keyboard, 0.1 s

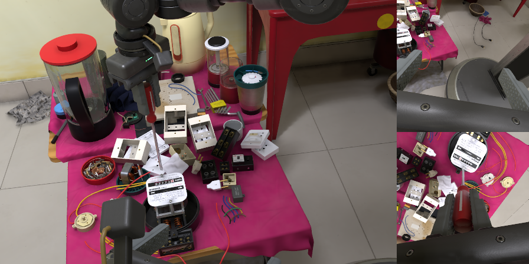R -136 504 663, 1 100 0, -64 0 -76, 20. L -19 380 250, 39 49 78, 91 -5 -42, 110. Camera 808, -6 66 75, 100 9 0

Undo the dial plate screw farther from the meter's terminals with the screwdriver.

R> a1 w1 e12 x20
